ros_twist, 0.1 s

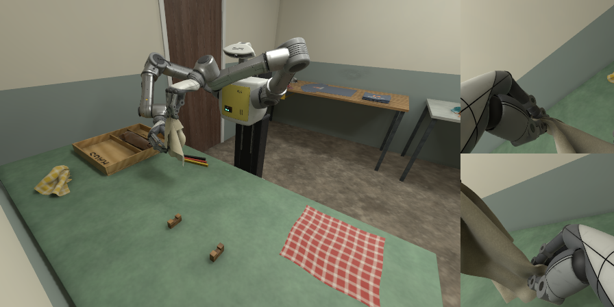R 711 64 971, 2 83 -56, 100 1 4, 0, tips 18 47 131, 25 60 135, 7 58 134, -11 56 131. L 724 141 1142, 34 -2 -94, -94 6 -34, 0, tips 18 -48 133, 28 -57 137, 6 -46 133, -11 -52 132. Base. Camera 1196 766 1410, -70 -52 -50, -61 79 3

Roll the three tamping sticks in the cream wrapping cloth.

right_twist: {linear: {x: 0.000, y: 0.000, z: 0.000}, angular: {x: 0.00, y: 0.00, z: 0.00}}
right_gripper: {position: 0.000}
right_thumb: {thumb_x: 0.000, thumb_y: 0.000, thumb_z: 0.000}
right_index: {index_x: 0.000, index_y: 0.000, index_z: 0.000}
right_middle: {middle_x: 0.000, middle_y: 0.000, middle_z: 0.000}
right_ring: {ring_x: 0.000, ring_y: 0.000, ring_z: 0.000}
left_twist: {linear: {x: 0.000, y: 0.000, z: 0.000}, angular: {x: 0.00, y: 0.00, z: 0.00}}
left_gripper: {position: 0.000}
left_thumb: {thumb_x: 0.000, thumb_y: 0.000, thumb_z: 0.000}
left_index: {index_x: 0.000, index_y: 0.000, index_z: 0.000}
left_middle: {middle_x: 0.000, middle_y: 0.000, middle_z: 0.000}
left_ring: {ring_x: 0.000, ring_y: 0.000, ring_z: 0.000}
cmd_vel: {linear: {x: 0.000, y: 0.000}, angular: {z: 0.00}}
